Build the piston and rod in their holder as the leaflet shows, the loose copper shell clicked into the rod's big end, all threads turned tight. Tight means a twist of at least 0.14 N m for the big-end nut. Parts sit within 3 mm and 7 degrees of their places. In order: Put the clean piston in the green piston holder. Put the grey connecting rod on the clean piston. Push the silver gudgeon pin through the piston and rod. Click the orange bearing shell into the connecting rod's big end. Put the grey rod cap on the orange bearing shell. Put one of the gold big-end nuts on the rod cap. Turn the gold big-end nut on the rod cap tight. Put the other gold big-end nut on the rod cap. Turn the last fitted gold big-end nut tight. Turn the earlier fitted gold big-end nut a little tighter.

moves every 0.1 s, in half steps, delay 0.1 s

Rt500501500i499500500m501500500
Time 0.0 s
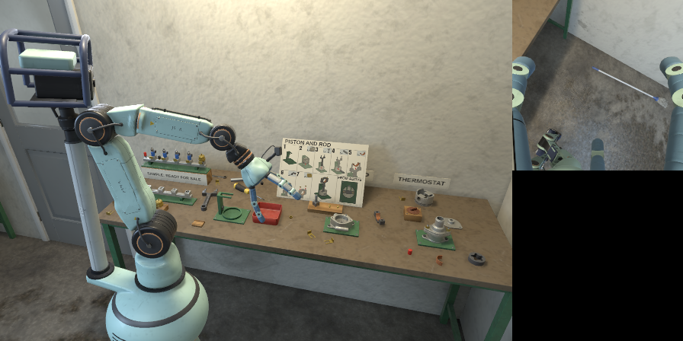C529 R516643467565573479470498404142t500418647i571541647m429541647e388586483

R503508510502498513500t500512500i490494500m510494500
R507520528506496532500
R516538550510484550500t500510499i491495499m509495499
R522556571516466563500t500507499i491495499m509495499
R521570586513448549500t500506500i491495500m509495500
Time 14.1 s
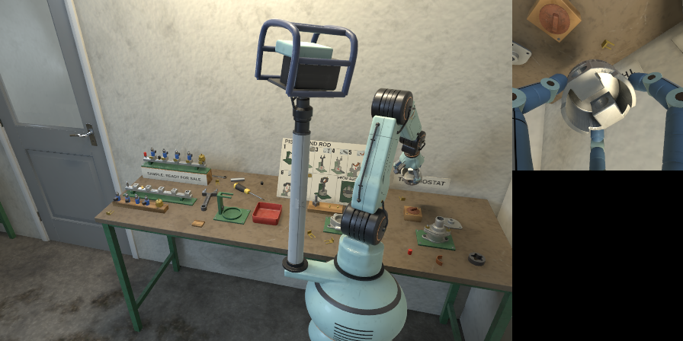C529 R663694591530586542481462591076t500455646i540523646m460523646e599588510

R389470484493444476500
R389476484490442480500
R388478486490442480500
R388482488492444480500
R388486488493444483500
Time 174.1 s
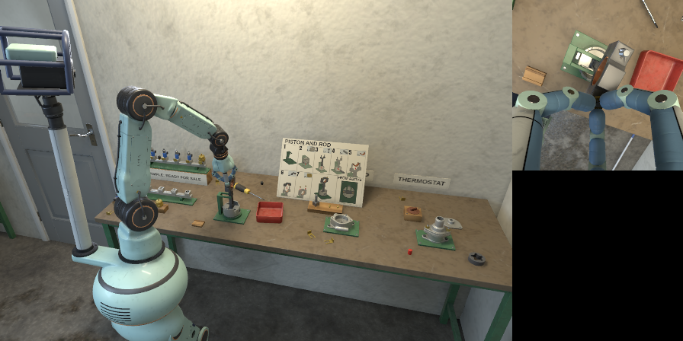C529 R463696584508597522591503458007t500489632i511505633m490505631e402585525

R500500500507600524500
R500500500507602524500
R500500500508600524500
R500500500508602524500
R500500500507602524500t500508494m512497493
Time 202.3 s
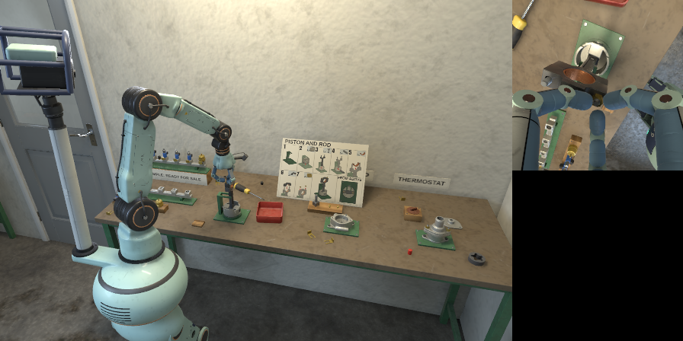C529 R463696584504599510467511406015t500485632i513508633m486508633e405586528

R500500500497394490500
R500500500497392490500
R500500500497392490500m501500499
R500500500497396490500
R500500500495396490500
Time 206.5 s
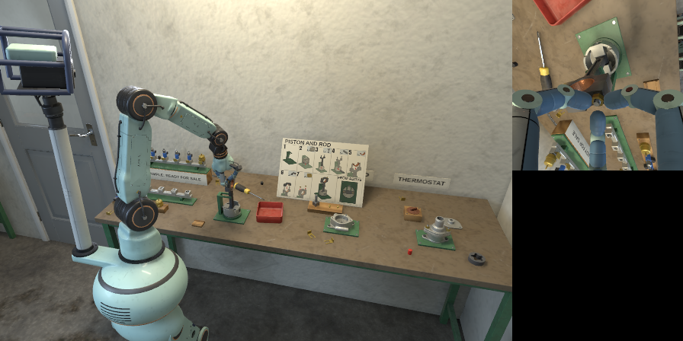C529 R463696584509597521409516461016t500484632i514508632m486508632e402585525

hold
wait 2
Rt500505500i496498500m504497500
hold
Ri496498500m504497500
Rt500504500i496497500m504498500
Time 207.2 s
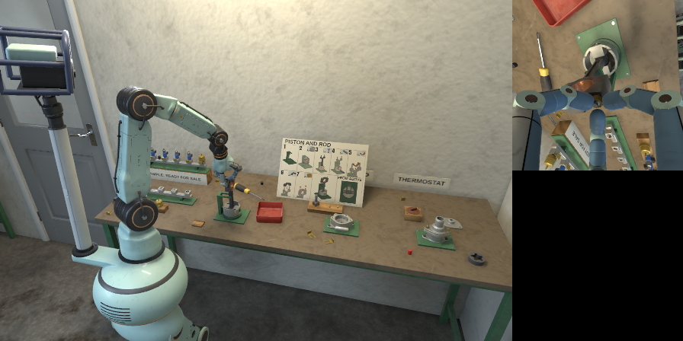C529 R463696584509597521409516461010t500488632i512507633m489506633e402585525

Rt500499500i496497500m500501500
Rt500499500i499499499m501500499
Rt500502498i496498496m505497497
Rt500504498i496498496m505497497
hold
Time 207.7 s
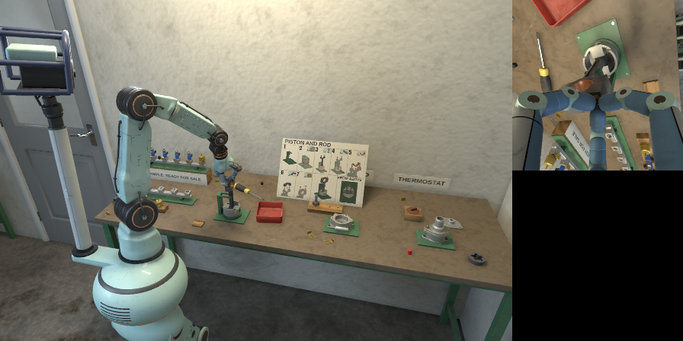C529 R463696584509597521409516461005t500489632i509505632m492505632e402585525

Ri495497497
Ri495497496m505497496
Rt500504498i494496496m506496496
Rt500505497i493496495m506496495
Rm507496494
R502502501502522505500t500506496i492495494m508495494
R502502501505562515500i491495493
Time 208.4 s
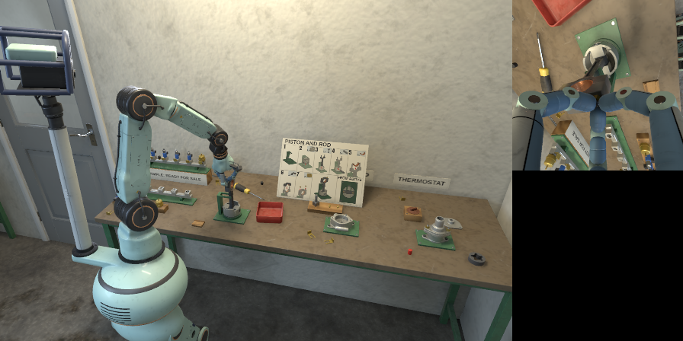C529 R463696584509597521408516463005t500489632i509505632m492505632e402585525

R500502500508588520500t500507495i490495493m509494493
R500502500507596522500i489496492m509493492
R500502500507598522500t500508494i488496491m510492491
R502502501507598522500i487496491m510491490
R500502500509600522500t500508495i490496493m510490490
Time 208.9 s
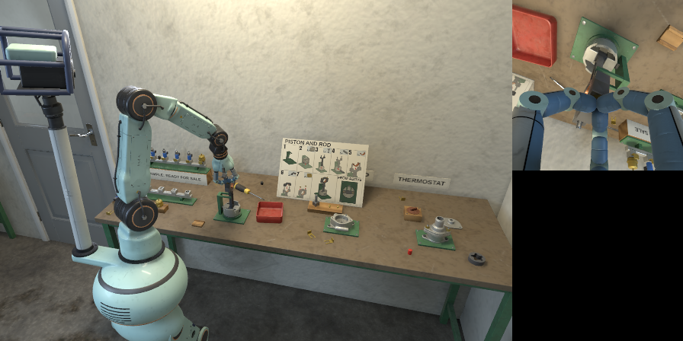C529 R463696584509597521411498545003t500490631i508503630m493507632e402585525

R500502500509598522500
R500502500507596522500
R502502501507598522500
R500502500509600522500i489497493m510488490
R500502500509598522500
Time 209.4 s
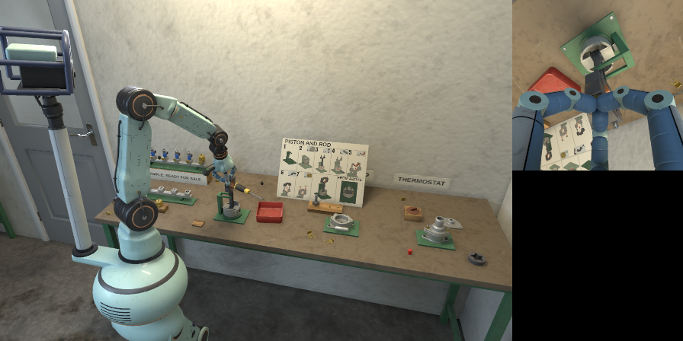C529 R463696584509597521484480597003t500491631i509502631m493507632e402585525

R500502500507590522500
R500502500507572517500
R500502500505562515500t500507496i487497491m510489489
R500502500504560514500
R500502500504558512500
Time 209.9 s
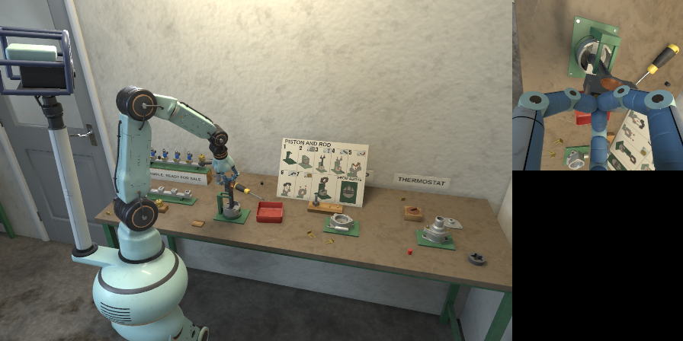C529 R463696584509597521557478579002t500491631i509502632m493506632e402585525

R500502500504558512500
R500502500506558513500
R500502500506558513500
R500502500505560515500i486498489m509489490
R502502501504558514500
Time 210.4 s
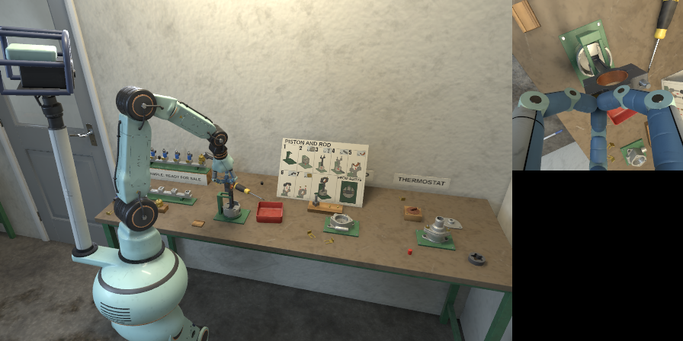C529 R463696584509597521592484536002t500491631i509502632m493505631e402585525

R502502501504558512500
R500502500506560513500
R500502500506558513500
R502502501504558514500
R501502503504558514500
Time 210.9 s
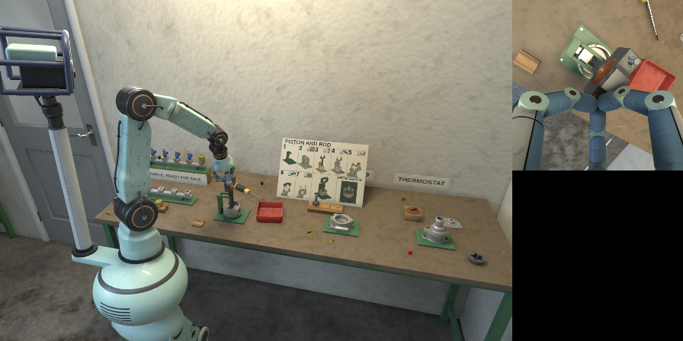C529 R463696584509597521598495481002t500491632i509503632m493504631e402585525

R499502502504560512500i486496489m509491492
R500502500506560513500
R502502501506558513500
R502502501504558512500
R501502503504558512500
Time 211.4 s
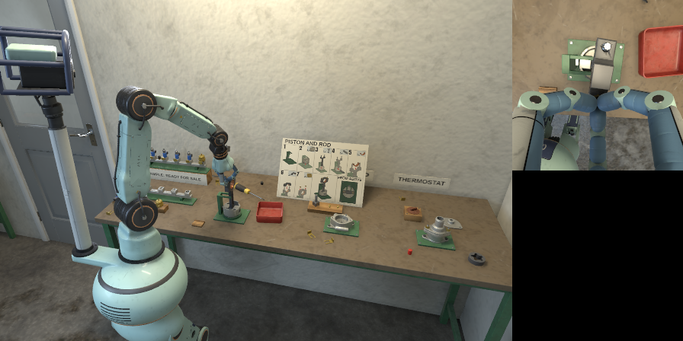C529 R463696584509597521573508432002t500490632i509503632m493504631e402585525

R499502502504550512500
R500502500504534508500
R502502501502524505500
R502502501501520504500
R501502503501518504500
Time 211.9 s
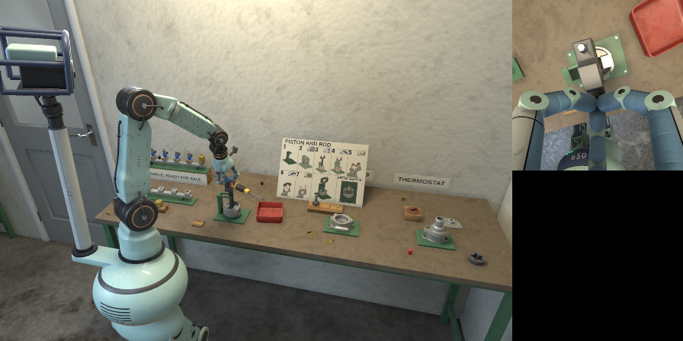C529 R463696584509597521542516411002t500490632i509503632m493504631e402585525

R499502502501518504500i486496488m508492493
R500502500502528505500
R502502501503544510500
R502502501505546510500
R502502501504534508500
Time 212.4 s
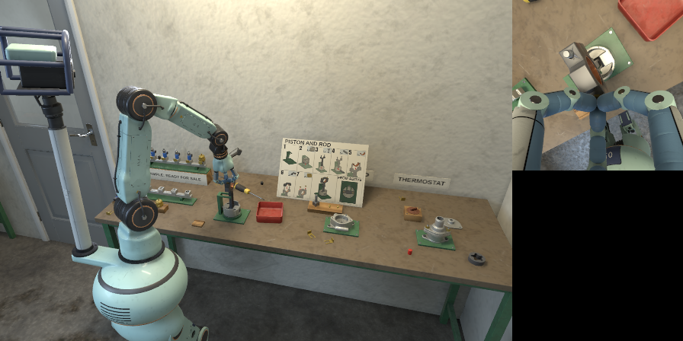C529 R463696584508597521514520403002t500490632i509503632m493504631e402585525

R499502502501524504500
R499502502501520504500
R502502501503518503500
R502502501501518503500
R500502500502528507500
